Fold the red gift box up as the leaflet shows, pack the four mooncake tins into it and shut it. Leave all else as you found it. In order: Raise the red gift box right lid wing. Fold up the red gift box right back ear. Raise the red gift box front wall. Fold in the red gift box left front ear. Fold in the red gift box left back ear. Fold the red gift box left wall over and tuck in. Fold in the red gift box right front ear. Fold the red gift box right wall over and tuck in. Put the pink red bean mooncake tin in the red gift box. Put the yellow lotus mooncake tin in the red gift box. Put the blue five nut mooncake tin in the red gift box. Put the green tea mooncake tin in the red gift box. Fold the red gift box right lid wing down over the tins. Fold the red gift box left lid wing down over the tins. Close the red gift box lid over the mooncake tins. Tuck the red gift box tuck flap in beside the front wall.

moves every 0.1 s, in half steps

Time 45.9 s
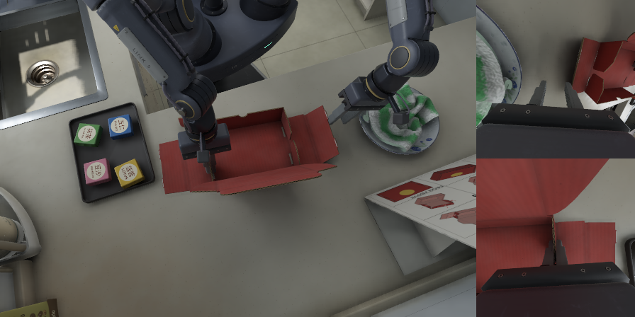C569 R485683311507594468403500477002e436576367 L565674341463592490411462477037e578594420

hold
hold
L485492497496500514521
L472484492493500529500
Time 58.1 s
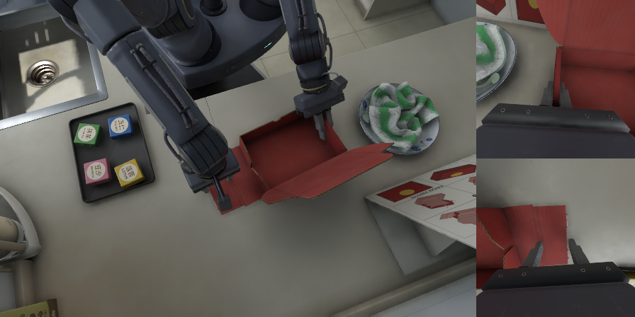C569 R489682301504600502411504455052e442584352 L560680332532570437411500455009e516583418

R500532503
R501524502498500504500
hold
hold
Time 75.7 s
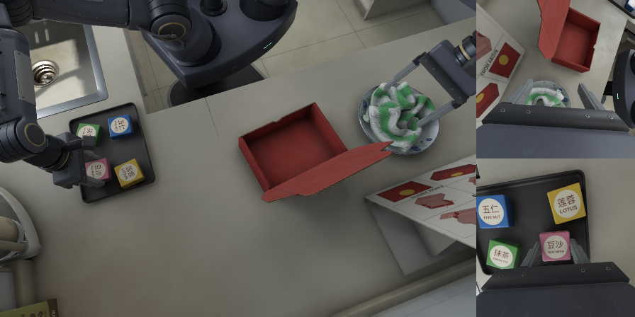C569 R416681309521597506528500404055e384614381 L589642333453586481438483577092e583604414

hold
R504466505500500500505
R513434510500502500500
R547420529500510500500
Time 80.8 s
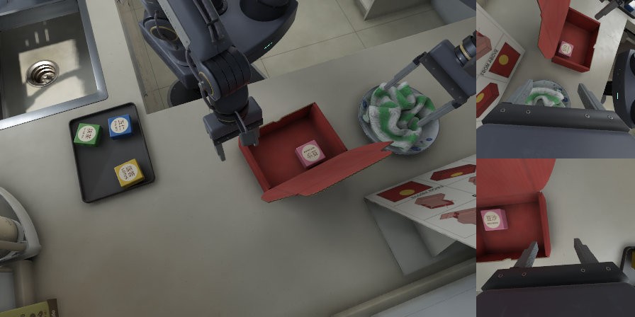C569 R499663316510597480411501455073e455566384 L590642333453586481438483577092e583604414

R370500490
R370502490
R373502490
R373502490
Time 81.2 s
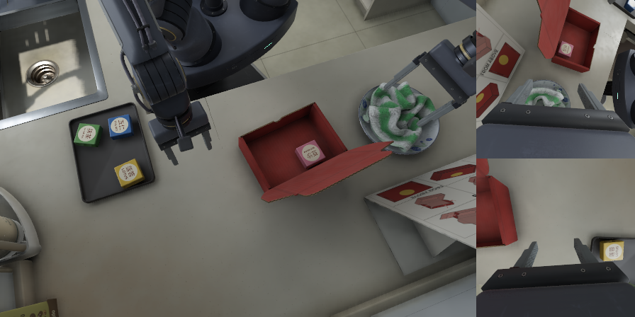C569 R472664314510597480411501455073e435569387 L590642333453586481438483577092e583604414

R373502490e433518519
R372502489e441518520
R376502491e454516517
R379500491
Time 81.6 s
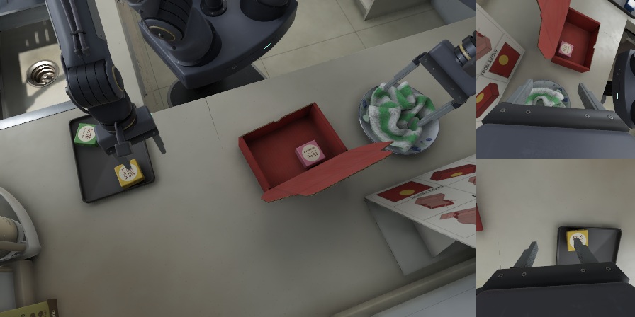C569 R446664312510597480411501455073e422573392 L589642333453586481438483577092e583604414

R410500494
R455498498
hold
R501498502
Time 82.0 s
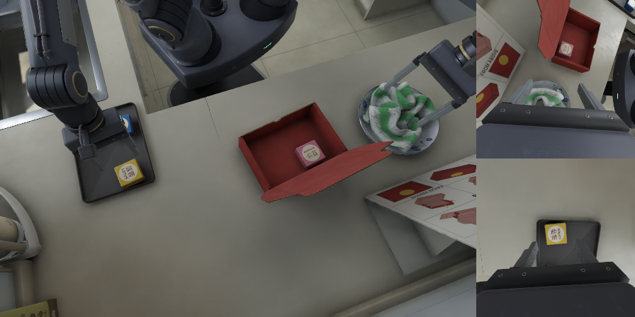C569 R433665311510598480411500455073e419574393 L589642333453586481438483577092e583604414

hold
hold
R503524497e506500482
R504548492e491510466
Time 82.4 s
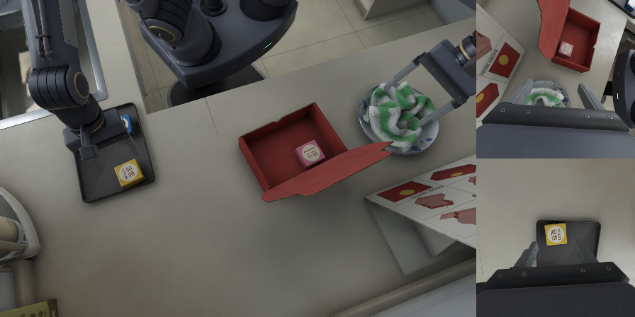C569 R434667310510598480410500456073e419574391 L589642333453586481438483577092e583604414

R504560489e461530462
R504562489499498498500e444542463
R505560491e451542463
R505536496e476524473
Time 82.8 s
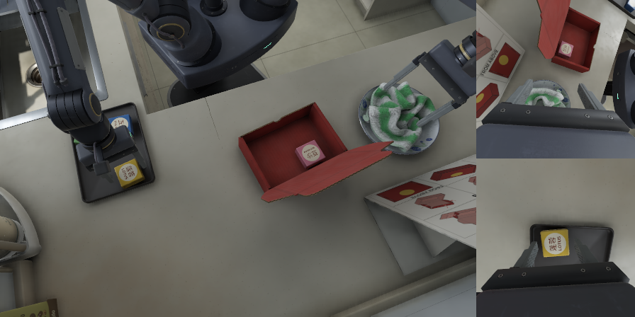C569 R435680307511597480411501455073e410581384 L589641333453586481438483577092e583604414

R503512500e494508489
Re500502497
hold
R498496501500500500495
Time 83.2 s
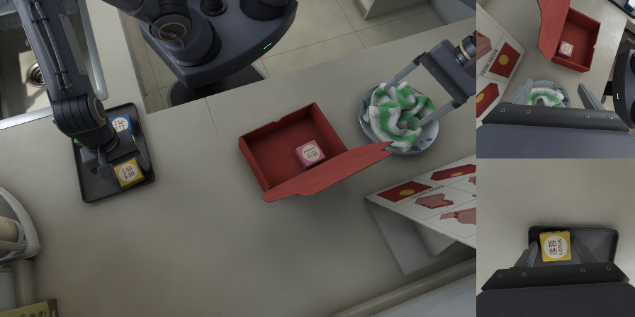C569 R435681307511597480411500455073e410582382 L590642333453586481438483577092e583604414

hold
R500498503
R501498504500500500495
hold
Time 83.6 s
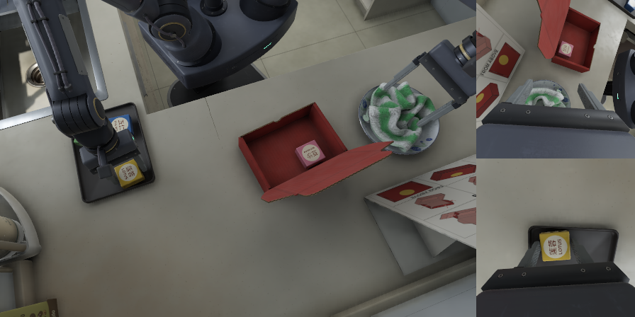C569 R435681307511597480411501455063e410582382 L589642333453586481438483577092e583604414

R500498503498500501495
hold
R500498503500500500495
hold
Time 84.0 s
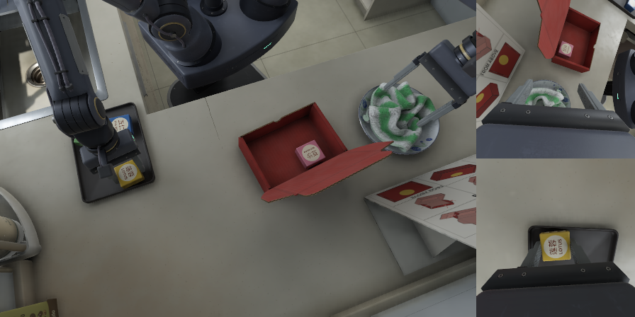C569 R435681307510597480411500455056e410582383 L589642333453586481438483577092e583604414

R501498502500500500495
hold
R500498503
hold
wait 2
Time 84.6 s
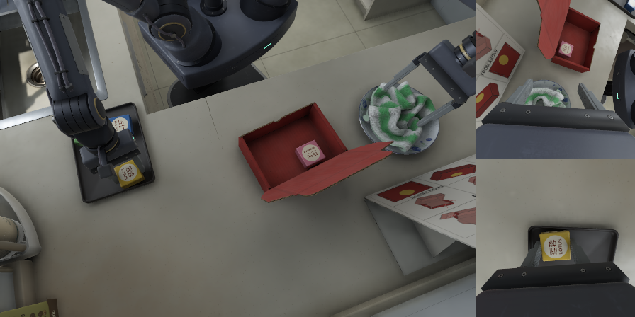C569 R435681307510597480411500455055e410582383 L589642333453586481438483577092e583604414

R502462506
R509432511
R526428525
R542450538e533470540
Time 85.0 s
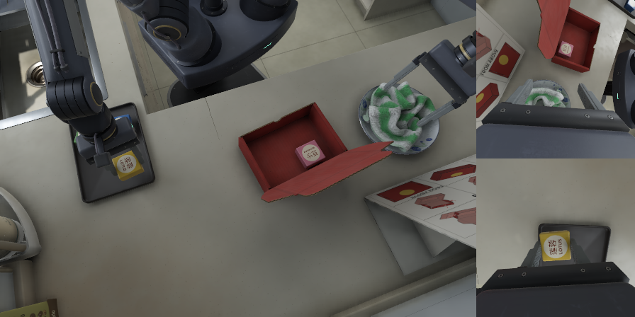C569 R438670310510597480411500455055e417576388 L590642333453586481438483577092e583604414

R548462546e490496542
R558458551e459516541
R579450562e459520539
R599448567e476514525
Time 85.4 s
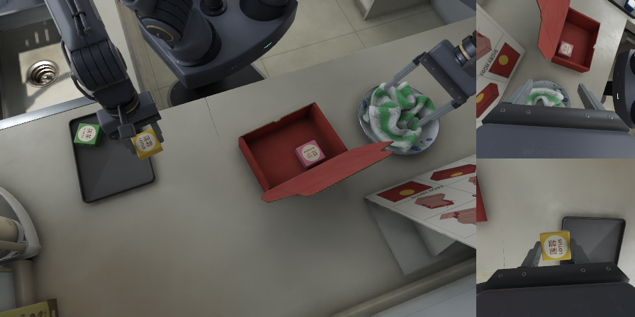C569 R452662321510597480411500455055e412577397 L589641333453586481438483577092e583604414

R611452566e494504505
R619460560e513494487
R624470553e534482472
R631478546e556474461
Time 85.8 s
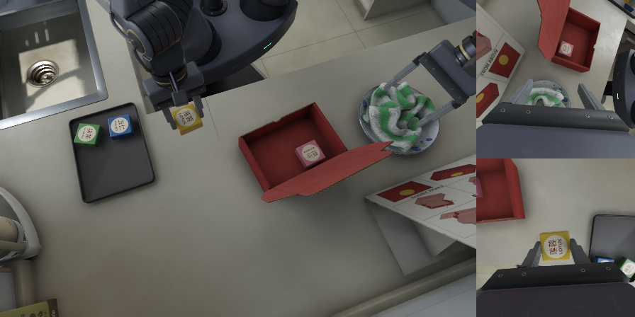C569 R476654332510597480411499455055e414576396 L590642333453586481438483577092e583604414

R634486537
R638492529
R639500521
R635510510
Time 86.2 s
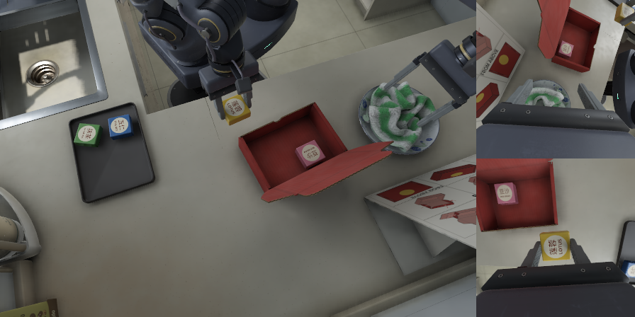C569 R504654337510598480411500455055e432569388 L590642333453586481438483577092e583604414

R639518505
R636522499499500498500
R629526493
R616536490
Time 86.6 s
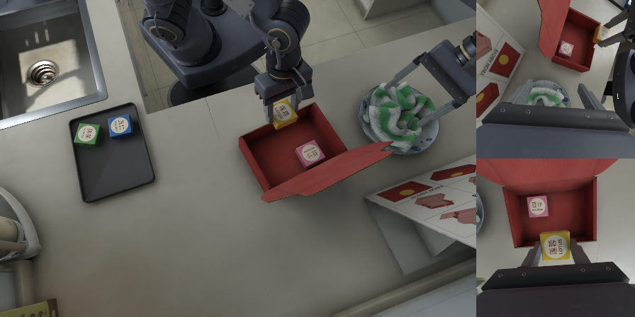C569 R531659336509598480410499455055e460567382 L590642333453586481438483577092e583604414

R590554490
R555568494
R523580497
R506578498
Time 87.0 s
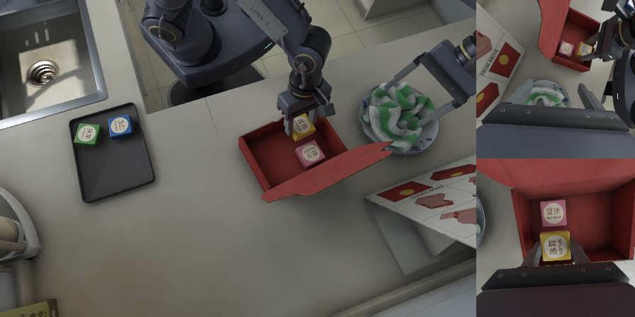C569 R541674335510597480411500455055e478571378 L590642333453586481438483577092e583604414

R502564496
R501540494
R500516497
hold
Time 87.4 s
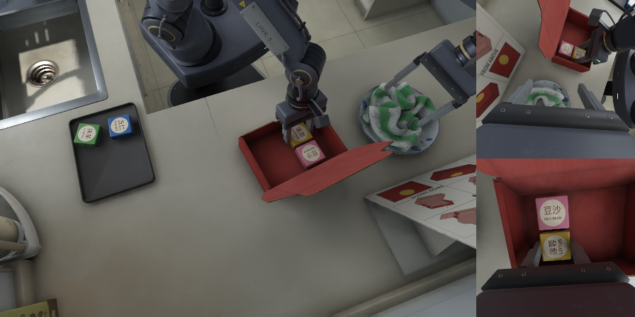C569 R541682334510597480411500455055e483573376 L590642333453586481438483577092e583604414

hold
R498498501
R498498501500500500518
hold
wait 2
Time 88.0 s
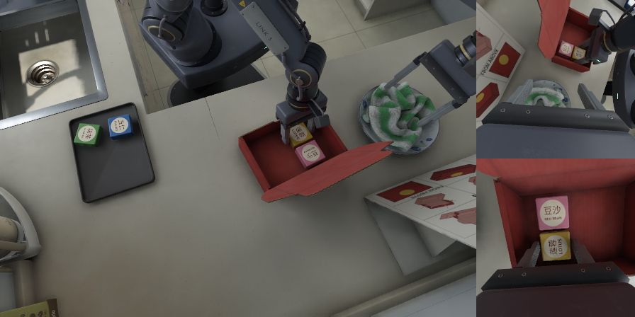C569 R541681334510597480411500455072e483573376 L590642333453586481438483577092e583604414

hold
hold
R498478501
R498436501
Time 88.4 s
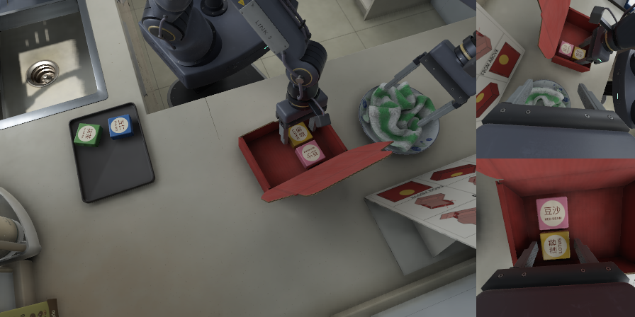C569 R541679334510597480411500455073e483573376 L590642333453586481438483577092e583604414

R481410502500498500500
R446416503500490500500
R409442502500480500500
R383468503500466500500
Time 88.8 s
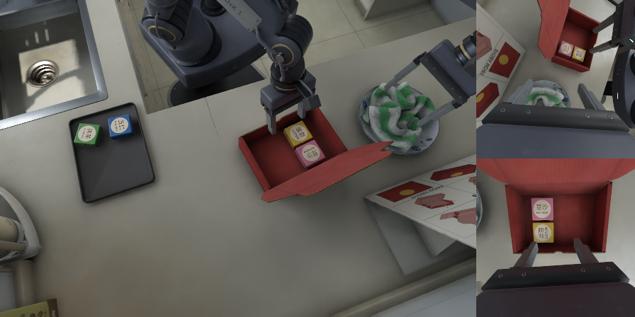C569 R528664335512597481416500446073e465568380 L590642333453586481438483577092e583604414

R372488504500456500500
R369498504500450500500
R370500506501448502500
R369502507501448502500
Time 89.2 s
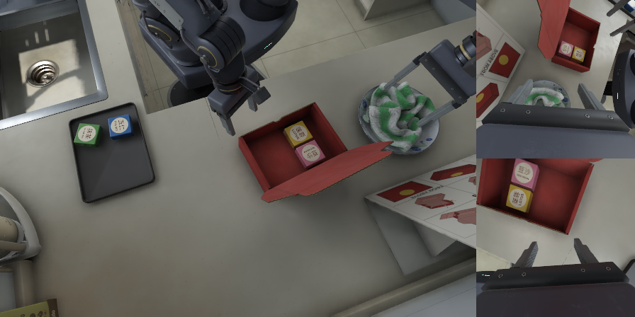C569 R502663335519597487440500420073e439568385 L590642333453586481438483577092e583604414

R369504507498448501500
R366506507498448501500
R369504507500450503500e428522548
R369504507501448502500e435526543
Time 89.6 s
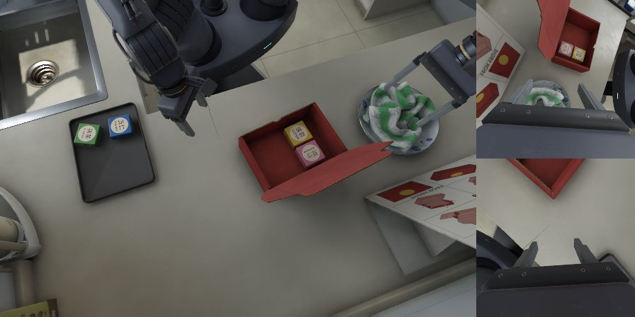C569 R474664337522597494473500404073e421572396 L590642333453586481438483577092e583604414

R366504507500446500500
R367504505498448501500
R364504505500450503500
R364504505500452503500
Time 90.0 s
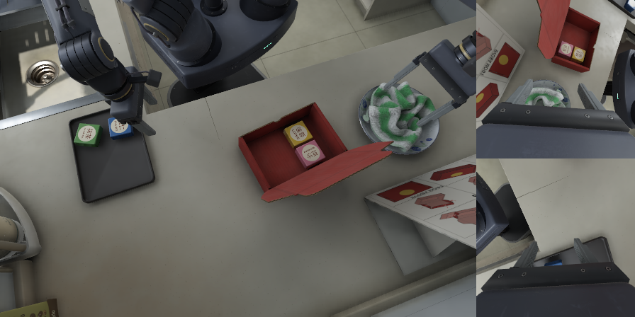C569 R447665339523597502509500400073e409578405 L589642333453586481438483577092e583604414

R367502505500460503500
R372502504500474503500
R399502503500488503500e475522513
R443500500
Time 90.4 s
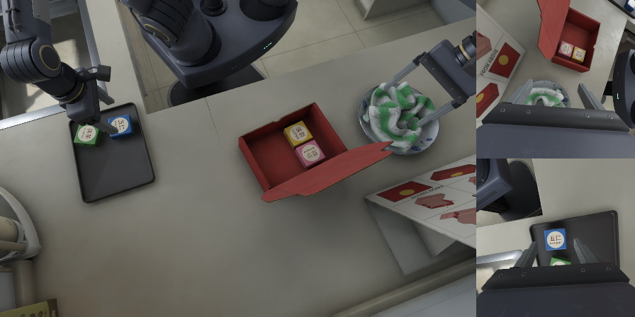C569 R424666340523597506525500403073e402584410 L589642333453586481438483577092e583604414

R482498500
hold
hold
R494534502
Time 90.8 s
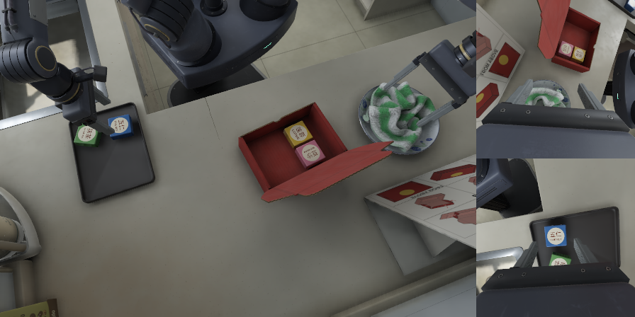C569 R423667339522597506525500403073e402584410 L589642333453586481438483577092e583605413

R491568505
R499574506
R507556505
R507530505
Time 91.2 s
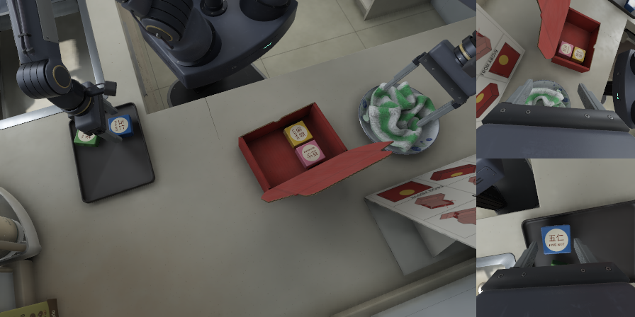C569 R423681340522597506525500403073e400586405 L589642333453586481438483577092e583604414

R503510503
hold
hold
R500498503500500500495
hold
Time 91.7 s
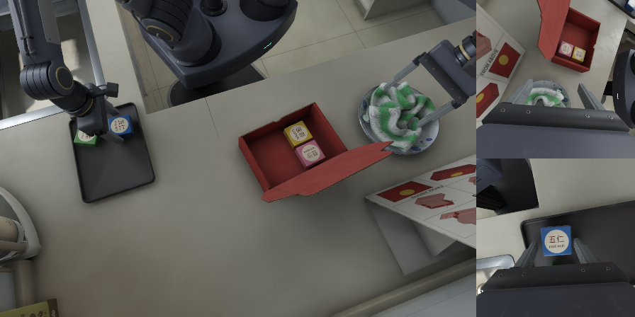C569 R423681340522597506525500403072e400586405 L589642333453586481438483577092e583604414

hold
R501498502500500500495
hold
R500498503500500500495
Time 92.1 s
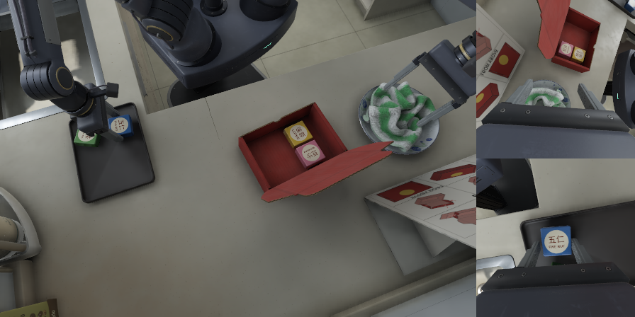C569 R423681340522597506525500403058e400586404 L589642333453586481438483577092e583604414

hold
R500498503500500500495
hold
R501498502500500500495
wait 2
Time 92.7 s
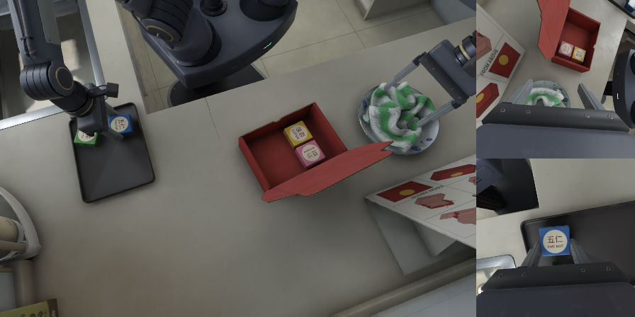C569 R423681340522597506525501403055e400586404 L589642333453586481438483577092e583604414

hold
hold
R503464503
R515430506498504501500
R550414513498518501500
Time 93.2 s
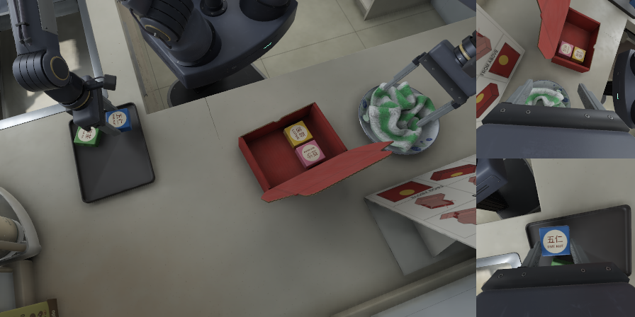C569 R425672340521598505523500403055e402584408 L589642333453586481438483577092e583604413

R588420519500532500500e527480542
R612428517502546499500
R619440509500556497500
R624452499500560497500
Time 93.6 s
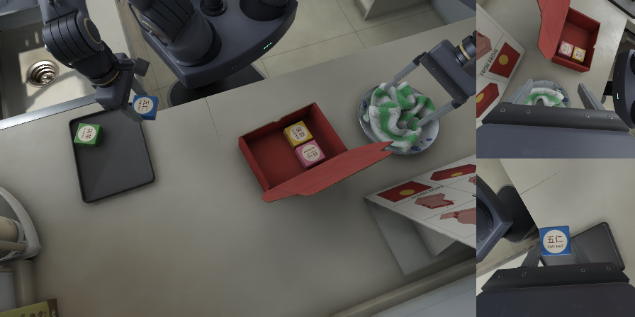C569 R447659342522598497489500401055e408580414 L590642333453586481438483577092e583604414

R629460490500560497500
R634470480500560497500
R633478473499558498500
R631488465499556498500
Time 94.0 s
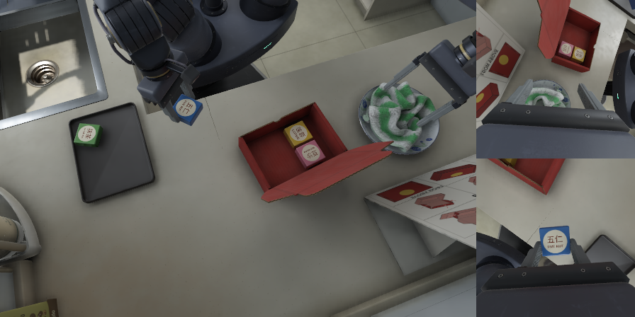C569 R474653337518598488449499414055e417574406 L590642333453586481438483577092e583604414

R632496459500554497500
R630504453500552497500
R629510449499550498500
R623516445499546498500
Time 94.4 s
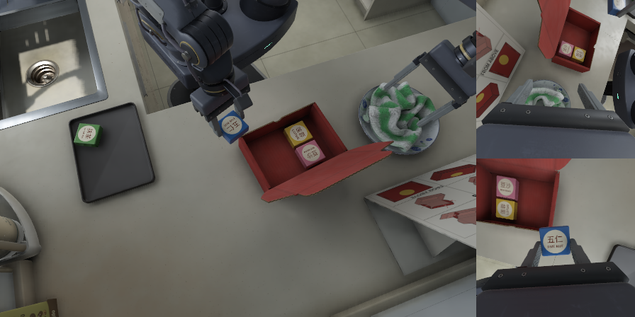C569 R500655327513598483422500437055e435569387 L590642333453586481438483577092e583604414

R622520444499542498500
R617524440499532498500
R611528443499522498500
R590542452
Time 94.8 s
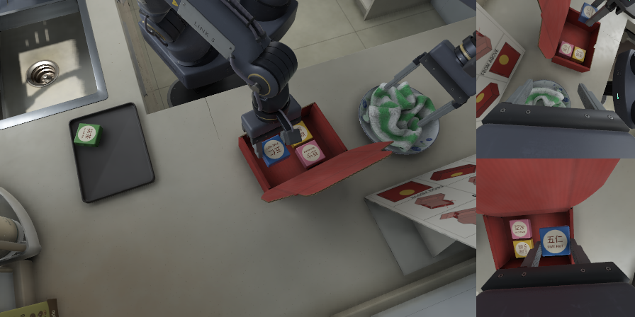C569 R524661315510598481411500455055e457571370 L590642333453586481438483577092e583604414

R565558465497504500500e582526458
R533574481
R512580493
R499572498
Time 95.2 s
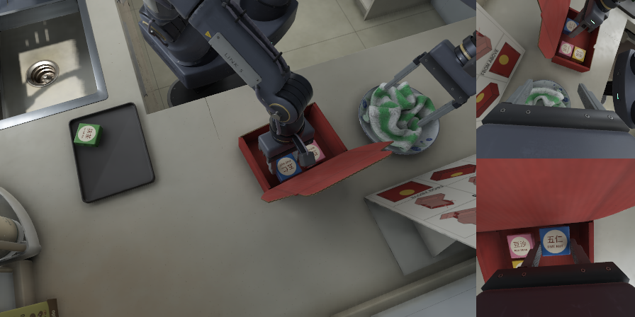C569 R530676311510598480410500456055e470576363 L590642333453586481438483577092e583604414

R497550503
R498526501
R498508501
hold
hold
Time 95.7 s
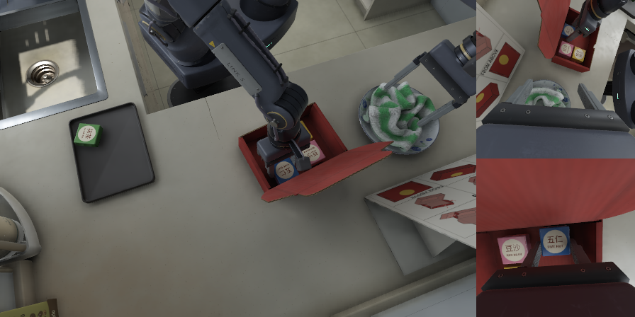C569 R530682311510597480410500455055e472578361 L590642333453586481438483577092e583604414

hold
R498498501500500500518
hold
hold
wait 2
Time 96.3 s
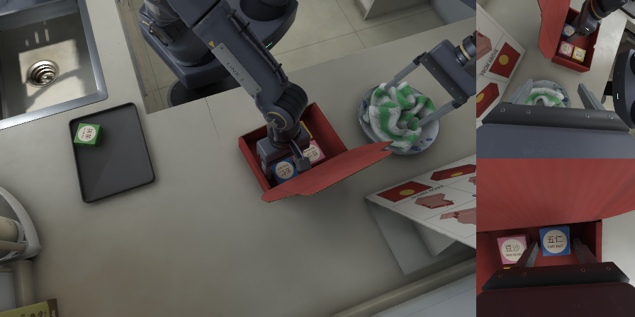C569 R530681311510597480410500455073e472578361 L590642333453586481438483577092e583604414

hold
R501490502
R498454501
R494416502
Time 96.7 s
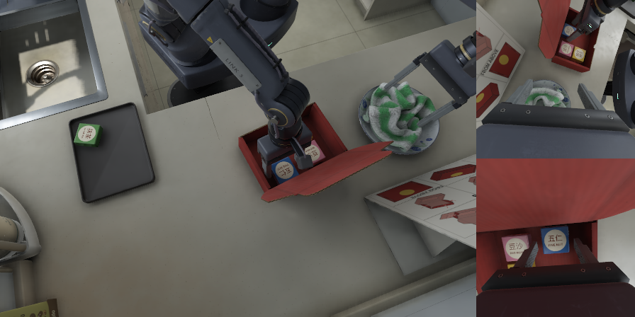C569 R530676311510597480410500456073e471577362 L590642333453586481438483577092e583604414

R465406508500496500500
R431422513500490500500
R396448518500482500500
R378474522500474500500
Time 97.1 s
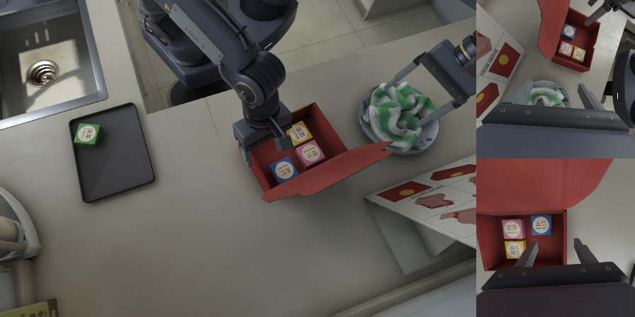C569 R514662314512597481415500447073e456571370 L590642333453586481438483577092e583604414

R373492524500468500500
R373500524500466500500
R374506523501466502500
R374508523501466502500
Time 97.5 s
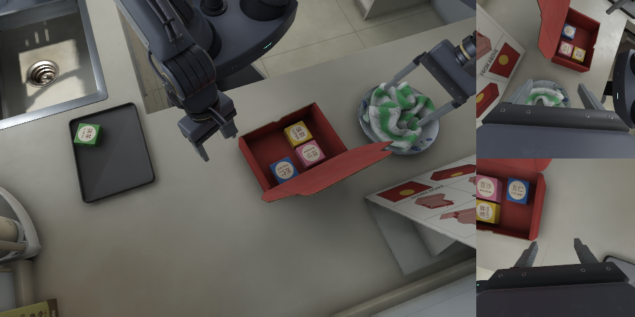C569 R488662319516597484430500429073e438569383 L590642333453586481438483577092e583604414

R370510524501466502500
R371510526500466500500
R373510524498466501500
R373508524498464501500
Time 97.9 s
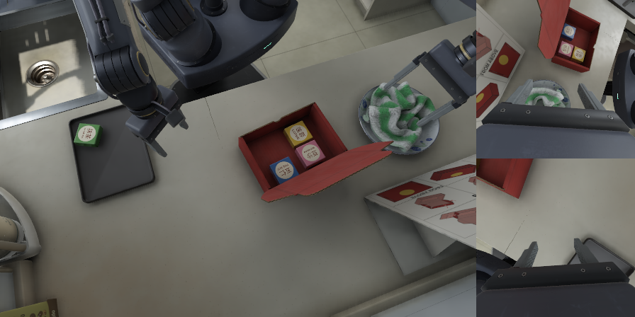C569 R461664324520597488449500414073e431569395 L590642333453586481438483577092e583604414

R370504524500464503500
R373502524501466502500
R371502523501466502500
R370500524498464501500
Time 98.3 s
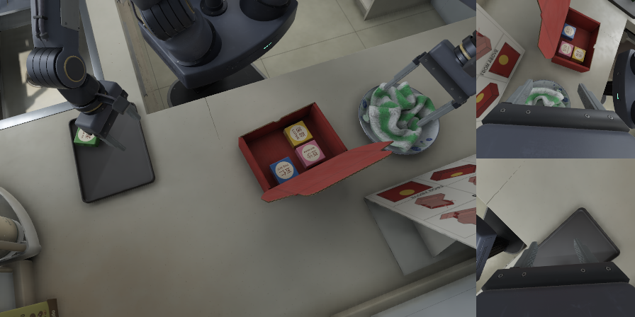C569 R434665329522597494471501404073e430568400 L590642333453586481438483577092e583604414

R373500524498466501500
R373500524500472500500
R376504522501480502500
R384506520500488503500
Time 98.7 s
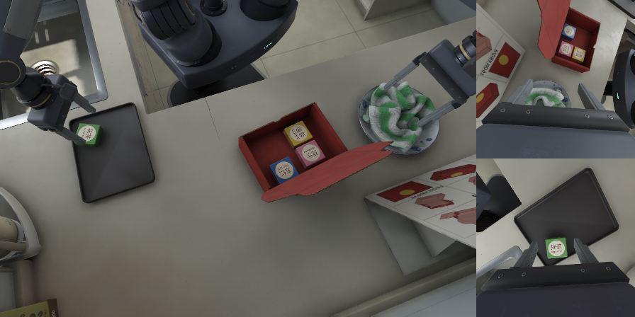C569 R408666333523597498488500401073e433568392 L589642333453586481438483577092e583604414

R431504513
R474500506
hold
hold
hold
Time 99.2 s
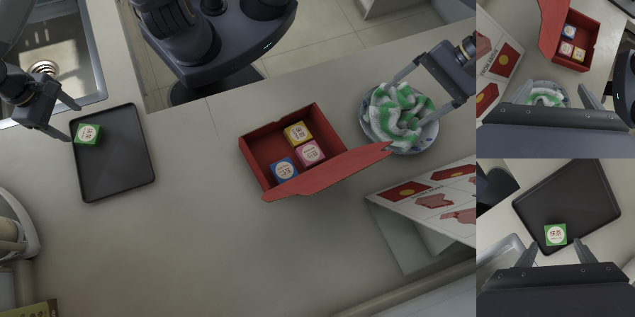C569 R402666334522597498490500401073e435569385 L589642333453586481438483577092e583604414

hold
hold
R503500503
hold
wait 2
